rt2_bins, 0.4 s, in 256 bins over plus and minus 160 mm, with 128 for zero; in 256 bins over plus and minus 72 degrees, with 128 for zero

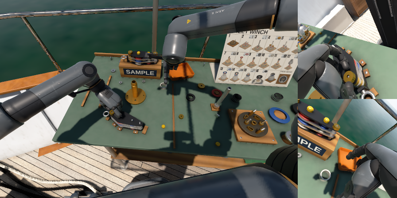R 581 -187 164, 0 0 -100, 91 -42 0, 71, tips 17 -13 122, 29 105 124, 6 44 75, -13 40 67. L 465 96 64, 0 2 -100, 63 78 1, 15, tips 18 -25 108, 26 -68 109, 6 -43 74, -13 -41 66. Base. Head -10 54. Camera 122 -13 610, 58 -10 -81, -17 -99 0

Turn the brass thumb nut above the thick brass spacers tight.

0 128 128 128 128 128 128 67 128 128 128 128 128 128 128 128 128 128 128 128 128 130 129 128 128 127 216 128 128 128 128 128 128 128 128 128 128 128 128 128 128 128 128 128
